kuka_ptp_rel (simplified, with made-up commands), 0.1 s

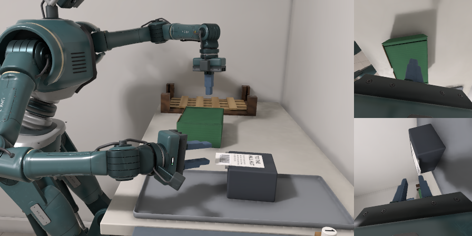R joints 2 51 7 89 -55 46 -164, 534 -389 106, 78 62 -12, -9 -8 -99, 30. L joints 100 23 -95 74 -80 87 -66, 551 98 153, 4 -6 -100, 89 -44 6, 0. Torso joints 383. Base. Camera 519 -1150 410, -6 96 -28, 100 7 2

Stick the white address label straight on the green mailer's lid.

R: PTP_REL {A1 0.25, A2 -0.40, A3 -0.31, A4 -0.38, A5 -0.12, A6 0.03, A7 -0.42}
L: PTP_REL {A1 0.40, A2 -0.86, A3 -0.49, A4 -2.46, A5 0.20, A6 1.19, A7 4.88}
